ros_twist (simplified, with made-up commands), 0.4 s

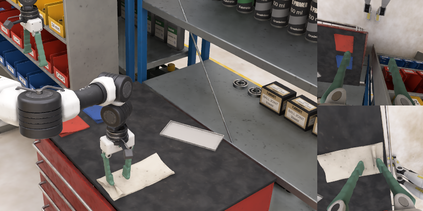R 431 -578 34, 0 0 -100, -100 5 0, 41. L 434 -2 227, 0 0 -100, 0 100 0, 124. Camera -196 -1588 1043, 52 67 -53, 80 -60 2

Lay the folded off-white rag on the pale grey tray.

right_twist: {linear: {x: -0.005, y: -0.003, z: -0.036}, angular: {x: 0.00, y: 0.01, z: 0.02}}
right_gripper: {position: 0.041}
left_twist: {linear: {x: 0.000, y: 0.000, z: 0.000}, angular: {x: 0.00, y: 0.00, z: 0.00}}
left_gripper: {position: 0.124}
